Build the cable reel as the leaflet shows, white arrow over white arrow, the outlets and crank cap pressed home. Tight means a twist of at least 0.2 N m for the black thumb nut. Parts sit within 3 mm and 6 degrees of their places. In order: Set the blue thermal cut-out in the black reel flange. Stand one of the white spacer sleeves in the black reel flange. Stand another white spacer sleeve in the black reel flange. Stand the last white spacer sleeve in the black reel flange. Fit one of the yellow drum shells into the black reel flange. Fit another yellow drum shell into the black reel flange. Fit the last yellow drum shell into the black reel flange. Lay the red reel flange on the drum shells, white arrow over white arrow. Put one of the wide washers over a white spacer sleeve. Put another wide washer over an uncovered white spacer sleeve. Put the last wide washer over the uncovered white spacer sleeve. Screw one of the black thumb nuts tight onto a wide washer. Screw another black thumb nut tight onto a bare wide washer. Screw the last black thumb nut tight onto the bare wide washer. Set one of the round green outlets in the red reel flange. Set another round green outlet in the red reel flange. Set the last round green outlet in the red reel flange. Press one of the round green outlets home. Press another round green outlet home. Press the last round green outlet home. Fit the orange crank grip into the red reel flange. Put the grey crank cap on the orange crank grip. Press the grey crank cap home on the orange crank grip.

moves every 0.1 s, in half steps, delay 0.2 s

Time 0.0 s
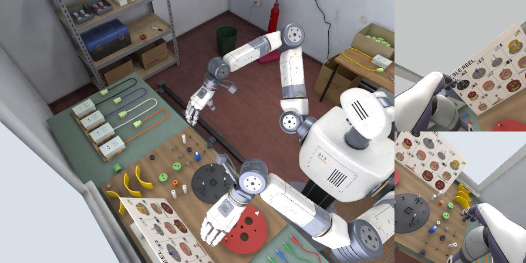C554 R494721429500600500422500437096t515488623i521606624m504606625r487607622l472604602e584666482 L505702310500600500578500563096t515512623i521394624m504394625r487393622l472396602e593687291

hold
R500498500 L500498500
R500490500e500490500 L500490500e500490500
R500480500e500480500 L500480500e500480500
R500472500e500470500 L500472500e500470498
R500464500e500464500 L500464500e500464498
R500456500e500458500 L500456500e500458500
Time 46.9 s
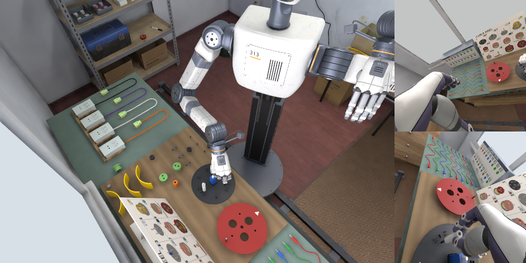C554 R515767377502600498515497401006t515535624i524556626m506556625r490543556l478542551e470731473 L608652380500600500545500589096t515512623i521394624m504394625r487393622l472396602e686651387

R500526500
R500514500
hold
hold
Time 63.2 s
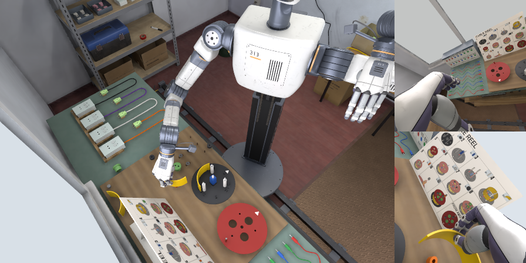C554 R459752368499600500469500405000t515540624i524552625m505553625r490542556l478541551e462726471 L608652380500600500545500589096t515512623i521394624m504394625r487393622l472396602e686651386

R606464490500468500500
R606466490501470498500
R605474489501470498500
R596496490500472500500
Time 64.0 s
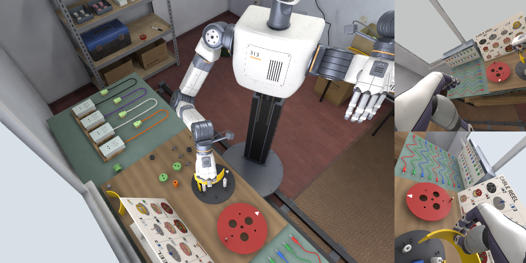C554 R502743364499600500512500401000t515540624i524552625m505553625r490543556l478542551e470728457 L608652380500600500545500589096t515512623i521394624m504394625r487393622l472396602e686651386

R502556501
R499534502
hold
hold
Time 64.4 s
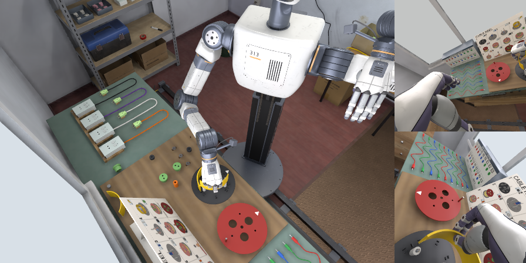C554 R505756363500600500515500401000t515540624i524552625m505553625r490543556l478542551e473731461 L608652380500600500545500589096t515512623i521394624m504394625r487393622l472396602e686651386

hold
R498500499497506498500
R498504499492510497500
R501518498492508497500
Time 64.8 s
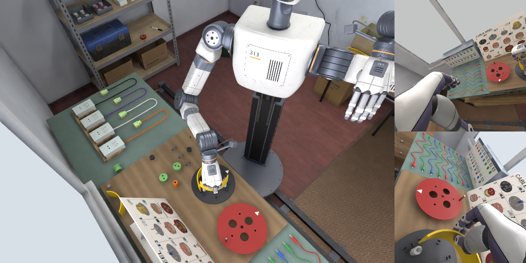C554 R505757364500600500515500401000t515540624i524552625m505553625r490543556l478542551e473731462 L608652380500600500545500589096t515512623i521394624m504394625r487393622l472396602e686651387

R501532498
R500546500i497488495m500492496
R498550499
R500550500
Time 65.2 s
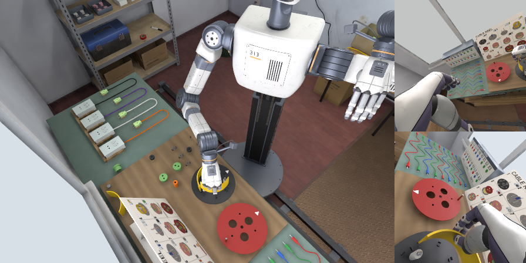C554 R505761363501600496510496401000t515540624i524552625m505553625r490543556l478542551e475733465 L608652380500600500545500589096t515512623i521394624m504394625r487393622l472396602e686651387

R500542500
R500524500
hold
hold
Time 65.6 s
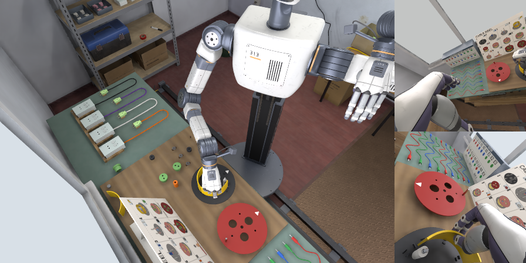C554 R505771363501600496510496401000t515540624i525551625m506553625r490543556l478542551e477734467 L608652380500600500545500589096t515512623i521394624m504394625r487393622l472396602e686651387

hold
R500500500500502500500
R500500500499506502500
R502500501499508502500
R501500503499508502500t503519492i495488494
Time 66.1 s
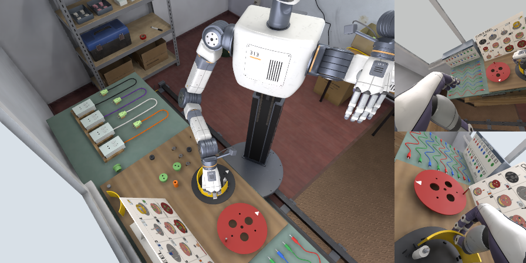C554 R505772363501600496509496401000t515540624i525551625m506553625r490543556l478542551e477734468 L608652380500600500545500589096t515512623i521394624m504394625r487393622l472396602e686651387

R499502502499508502500
R500506500
R500510500
R500512500
